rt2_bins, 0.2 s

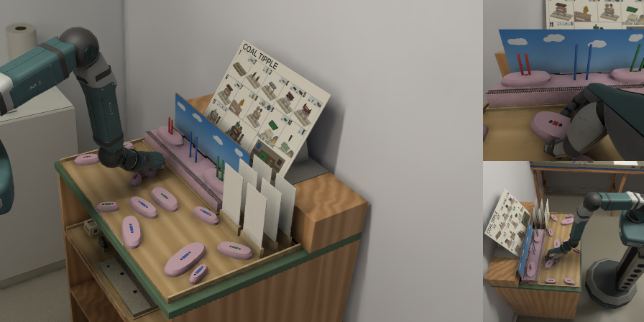R 598 283 24, 20 63 -75, 96 -28 2, 31, tips 15 12 124, 15 74 125, 6 43 74. Camera -8 -1338 1161, 42 73 -54, 89 -46 7

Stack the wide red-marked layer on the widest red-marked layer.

0 128 128 128 109 134 140 210 128 132 128 129 125 128 128 128 127
